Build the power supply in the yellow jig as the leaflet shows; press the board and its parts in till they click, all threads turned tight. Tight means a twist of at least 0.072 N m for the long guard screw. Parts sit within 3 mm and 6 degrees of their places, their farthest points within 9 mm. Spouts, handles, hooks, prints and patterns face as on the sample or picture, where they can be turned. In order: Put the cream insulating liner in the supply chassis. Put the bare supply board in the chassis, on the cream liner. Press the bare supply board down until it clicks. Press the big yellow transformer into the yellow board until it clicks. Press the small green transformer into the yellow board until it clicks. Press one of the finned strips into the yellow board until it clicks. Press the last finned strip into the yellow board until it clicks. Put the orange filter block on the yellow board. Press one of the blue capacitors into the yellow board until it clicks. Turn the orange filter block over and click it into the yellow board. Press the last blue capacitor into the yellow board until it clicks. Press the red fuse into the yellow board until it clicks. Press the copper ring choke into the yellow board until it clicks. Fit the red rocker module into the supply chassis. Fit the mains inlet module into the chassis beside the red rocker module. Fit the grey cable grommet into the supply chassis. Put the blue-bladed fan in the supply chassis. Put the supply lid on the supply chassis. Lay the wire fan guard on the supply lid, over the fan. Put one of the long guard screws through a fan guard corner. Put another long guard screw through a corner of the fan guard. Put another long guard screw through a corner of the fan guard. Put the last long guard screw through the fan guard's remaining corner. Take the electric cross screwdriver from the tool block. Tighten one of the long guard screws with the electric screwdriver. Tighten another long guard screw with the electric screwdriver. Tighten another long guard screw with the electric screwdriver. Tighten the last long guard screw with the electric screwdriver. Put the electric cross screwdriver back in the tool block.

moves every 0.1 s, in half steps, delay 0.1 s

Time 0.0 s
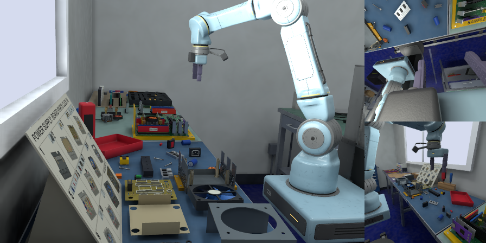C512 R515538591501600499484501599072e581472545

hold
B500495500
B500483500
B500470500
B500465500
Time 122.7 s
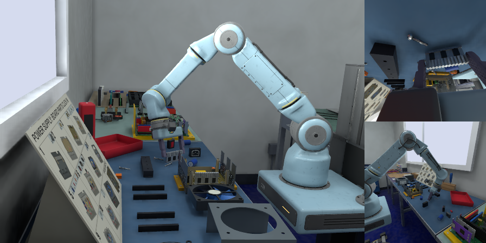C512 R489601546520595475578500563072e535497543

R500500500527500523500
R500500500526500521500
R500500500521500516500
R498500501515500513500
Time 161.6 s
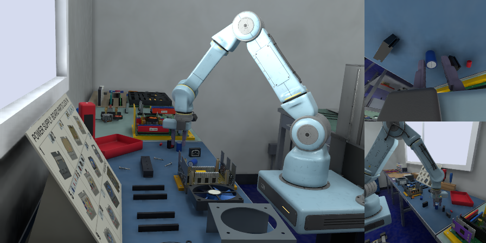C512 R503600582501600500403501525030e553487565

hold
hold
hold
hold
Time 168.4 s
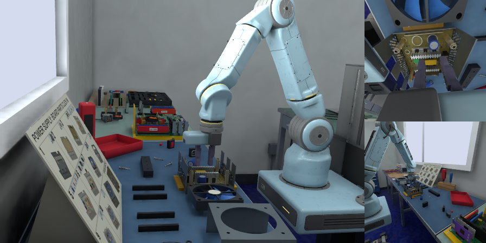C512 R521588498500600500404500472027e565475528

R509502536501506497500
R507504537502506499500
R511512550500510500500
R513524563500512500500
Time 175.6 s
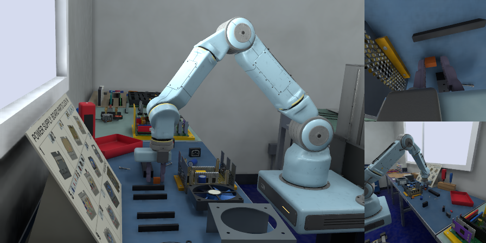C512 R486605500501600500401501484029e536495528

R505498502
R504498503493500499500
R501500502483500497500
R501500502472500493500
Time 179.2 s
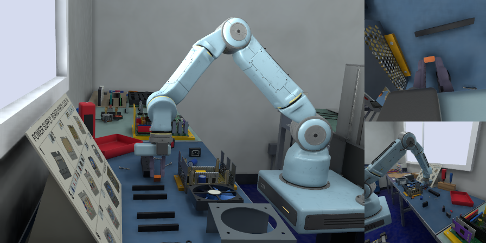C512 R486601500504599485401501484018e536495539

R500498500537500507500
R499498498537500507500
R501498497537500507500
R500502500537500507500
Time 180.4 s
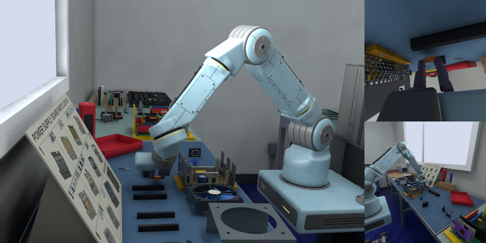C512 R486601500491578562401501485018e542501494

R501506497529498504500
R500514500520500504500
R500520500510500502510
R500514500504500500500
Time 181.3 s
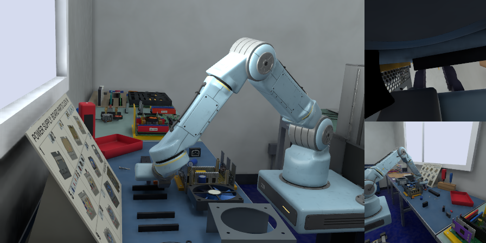C512 R486604500489564576401501484029e542510483

R504498500491500500500
R503500501483500497500
R499500503473500495500
R498502501468500493500
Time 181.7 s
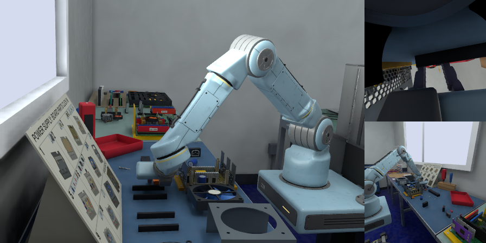C512 R487604500489567573401501484029e542508486

R501500502463500493500
R501502502463500493500
R501502502463500493500
R500502500463500493500
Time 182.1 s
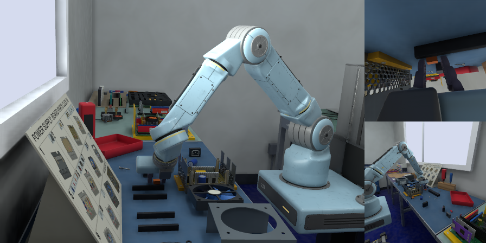C512 R487605500493585552401501484029e541501498

R498500501463500493500
R498500501463500493500
R501500502463500493500
R501500502463500493500
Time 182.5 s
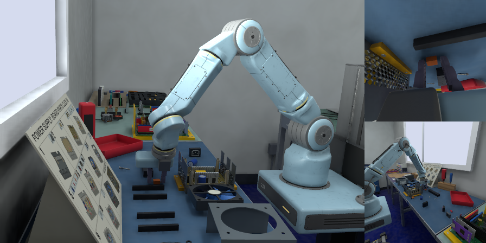C512 R487605500497596527401501484029e539496512

R500500500465502492500
R498500501463502493500
R501500502463500493500
R501500502463500493500
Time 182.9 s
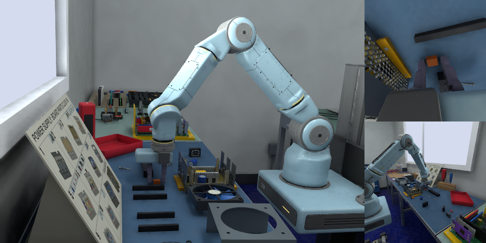C512 R487605500501600500401501484029e536495528

R500502500463500493500
R498502501463500493500
R499500503465500492500
R501500502463500493500
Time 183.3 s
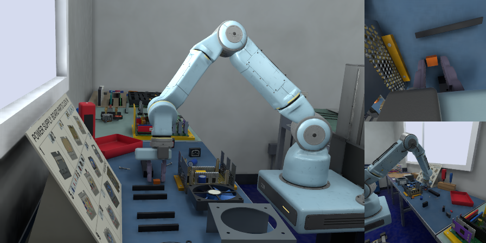C512 R487605500505596473401501484029e533498546

R500500500463500493500
R499500503465500492500
R501500502475500494500
R500500500483500497500
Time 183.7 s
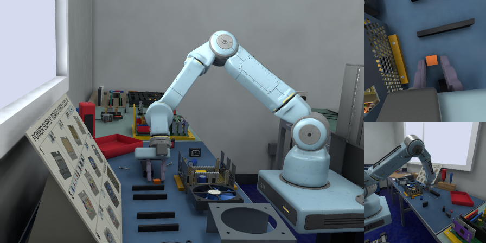C512 R487605500508587452401500484029e531507564

R497500499490500498500
R496502500
R497500499
hold
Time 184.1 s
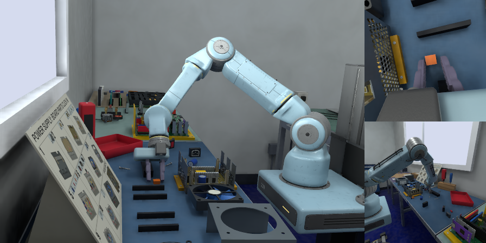C512 R486605500510581442401501483029e530511570

R498500501
R498500501500500500471
R500500500
hold
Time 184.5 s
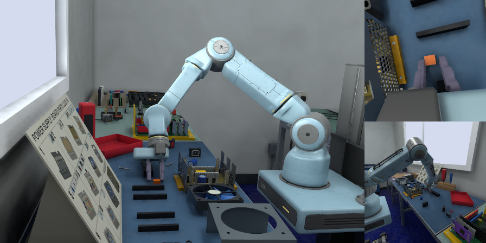C512 R486604500510581442401501483021e530511570

hold
hold
hold
hold
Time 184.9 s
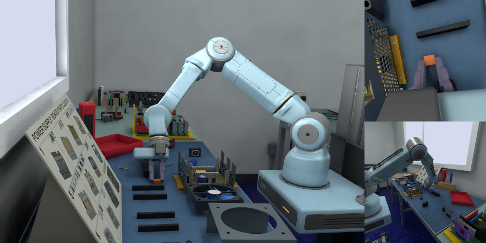C512 R486604500510581442401501483018e530511570

hold
R500490500507500501500
R500480500517500503500
R500482500525500506500
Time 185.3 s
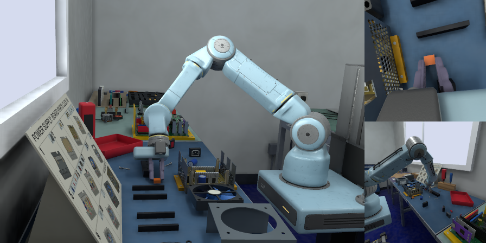C512 R486603500510583445401501484018e530510569

R499492503531500505500
R500496504536500505500
R499496503539500508500
R499496503537500508500
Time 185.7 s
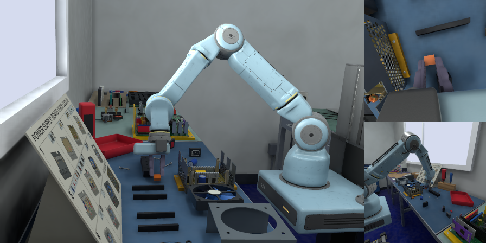C512 R486601501507594467401501484018e533500554

R499494503537500508500
R500494504539500508500
R500494504539500508500
R498496505538500506500
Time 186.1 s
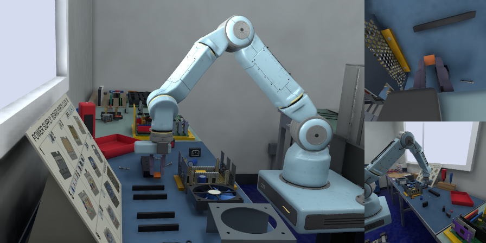C512 R486600502501600495401501484018e537494536

R500496504538500506500
R499498503539500508500
R499498503539500508500
R499500503538498506500
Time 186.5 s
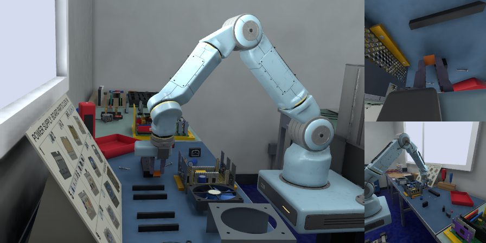C512 R486599503498598519401501484018e540493520

R499500503538498506500
R499500503539500508500
R499500503539500508500
R501500502538500506500
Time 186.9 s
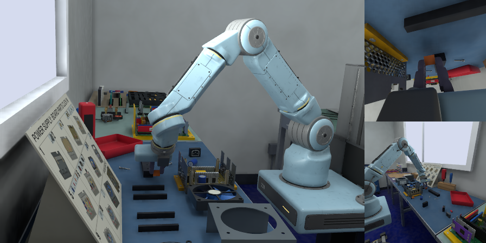C512 R485599504493588546401501484018e541496506

R501500502538500506500
R501502502537500507500
R501502502537500507500
R499506503529500506500
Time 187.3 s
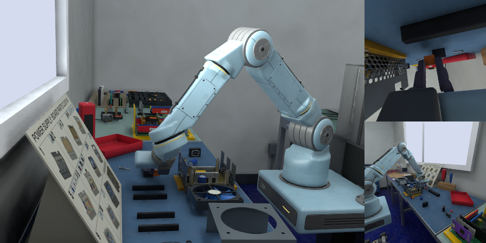C512 R485599504490571569401501484018e541503493

R500510500520500504500
R500508500510500502500
hold
hold
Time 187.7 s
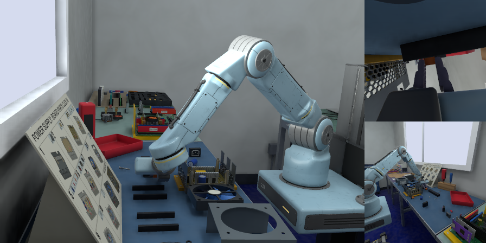C512 R485600505488559580401501484018e541509485

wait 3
R500506500
R500512500502500499500
R500516500
R500514500500500500510
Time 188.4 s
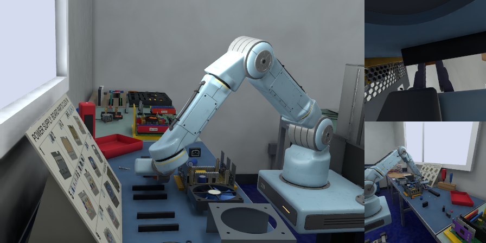C512 R485602505488558580401501484018e541510485

R500508500
hold
hold
hold
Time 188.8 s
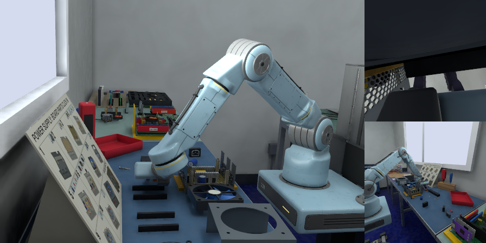C512 R485604505488558580401501484029e540511484

R503498501
R504498500
R504500500492500497500
R503500501483500497500
R499500503473500495500
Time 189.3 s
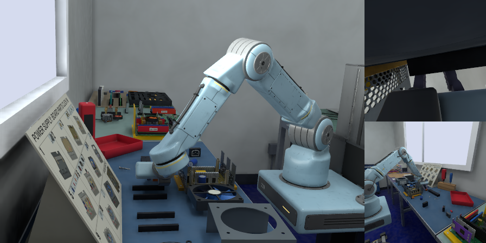C512 R486604504489560579401502484029e540510485

R500502500468500493500
R499502503464500495500
R500502500463500493500
R500502500463500493500
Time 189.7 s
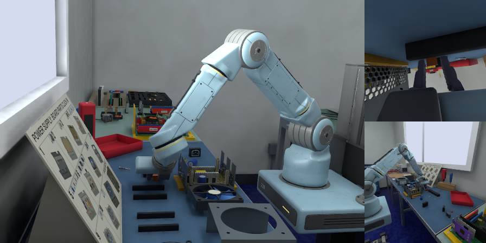C512 R486604505491577564401501484029e540503496

R500500500463500493500
R501500502463500493500
R500502500463502493500
R498502501463502493500
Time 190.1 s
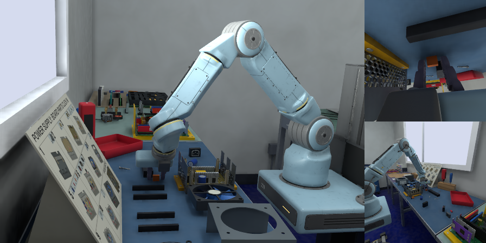C512 R486604505494590544401501484029e539497509

R501500502466500494500
R500500500466500494500
R500500500468500493500
R499502503473500495500
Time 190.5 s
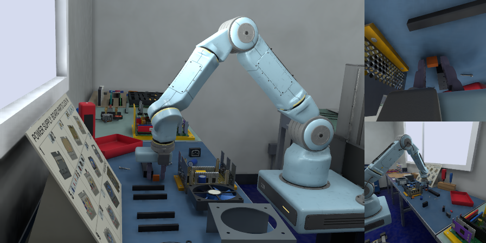C512 R486604505498598519401501484029e537495523

R500500500480500496500
R497500499
R493500499496500500500
hold
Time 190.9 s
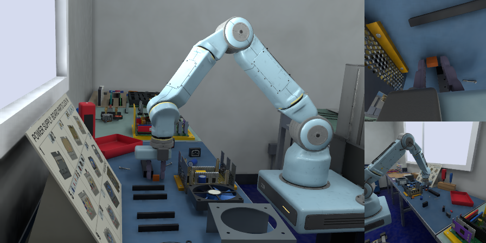C512 R486604505501600501401501484029e536495532

hold
R500500500500500500471
hold
hold
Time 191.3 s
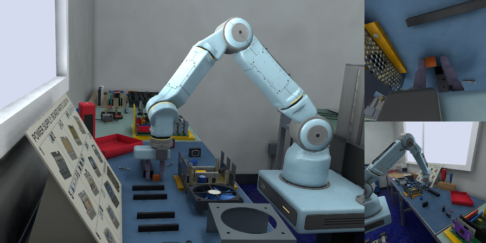C512 R485604505501600500401501484028e536495533

hold
hold
hold
hold
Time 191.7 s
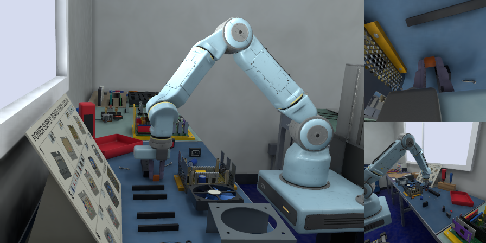C512 R485604505501600500401501484019e536495533

hold
R510474502
R518448505
R527438509
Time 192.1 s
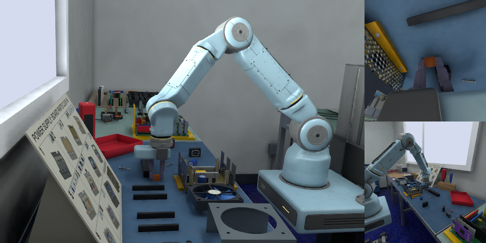C512 R486603505501600500401501484018e537494533

R528444511
R527458509
R521470506
R521466507
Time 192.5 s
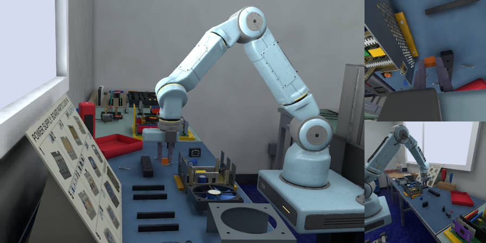C512 R492590507500600500401500484018e546486535

R528454511
R532454511
R531464509
R529478508
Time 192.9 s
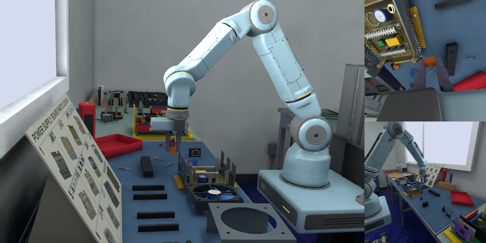C512 R497582508500600500401500484018e555480536

R529488508
R524496508
R527500509
R534504510
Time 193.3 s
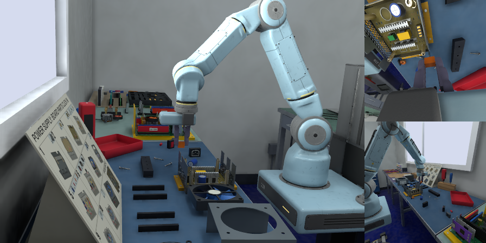C512 R503579510501600500401501484018e561477537

R542510513
R547516515
R545518516
R537516513500502500500
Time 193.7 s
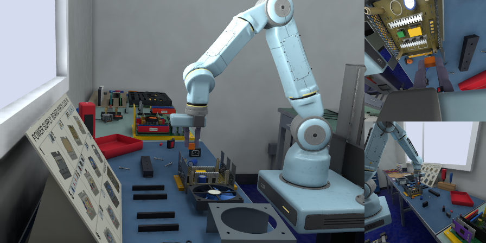C512 R512581513501600500401501484018e567474537

R529516510
R531528509
R535542512
R531550509
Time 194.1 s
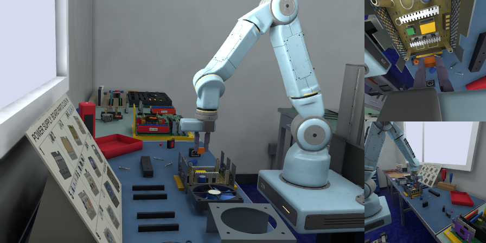C512 R520585515501600500401501485018e569473538

R521554506
R509552505
R505546502
R503526501
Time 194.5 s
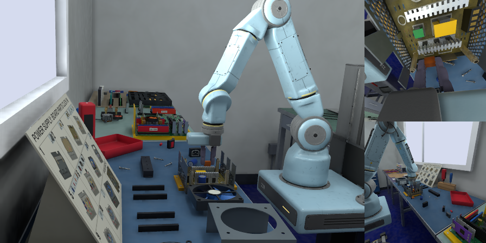C512 R525596517501600500401501485018e563476537

R500508500
hold
hold
hold
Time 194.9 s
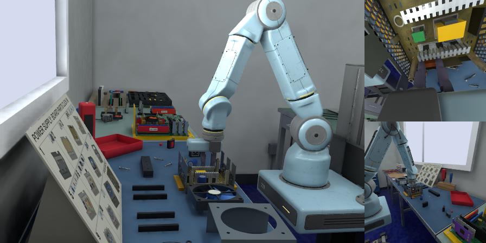C512 R525600517501600500401501485018e560477536

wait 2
R500504500
R500510500
R500512500
R500508500
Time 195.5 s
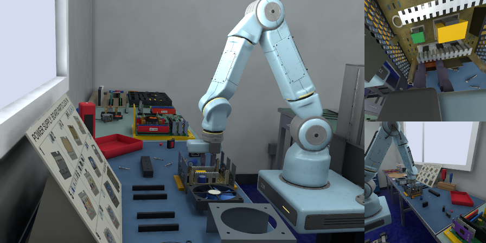C512 R525601517501600500401501485018e559478536

R500504500
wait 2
R500510500
R500518500
R500524500
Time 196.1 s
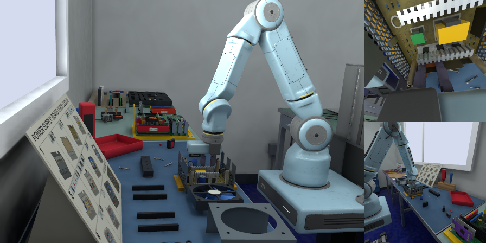C512 R525602517500600500401500485018e558478536

R500530500
hold
R500530500
hold
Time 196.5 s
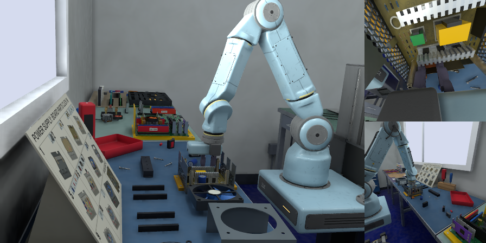C512 R525602517499600500401499485018e558478535

hold
R500514500
R500504500499500498510
R502502499500500500506
R500500500
